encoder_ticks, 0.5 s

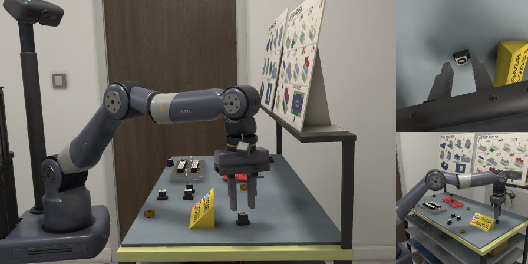R joints 41 57 28 0 95 42, 531 -414 57, 0 0 -100, -99 -11 0, 31. Torso joints 363. Base. Camera 351 -1225 342, 11 98 -15, 99 -11 -4
2518,2697,2366,2046,3128,2529,31,363,0,0,2048

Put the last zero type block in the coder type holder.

2518,2701,2402,2047,3088,2529,31,363,0,0,2048
